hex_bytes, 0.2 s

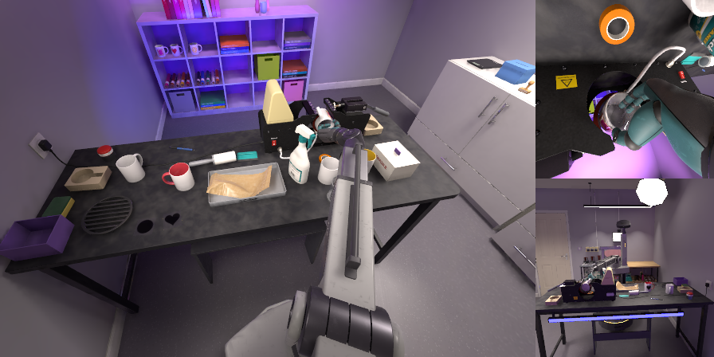R 280 602 866, 15 -5 99, -69 71 14, 39, tips 15 20 121, 24 74 123, 6 74 123, -8 32 79, -18 32 70. Base. Camera 757, 0 75 67, 100 0 0

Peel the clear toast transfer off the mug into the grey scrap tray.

800800800800800800A708018188018007E18008007D4800800800800800800800800800800
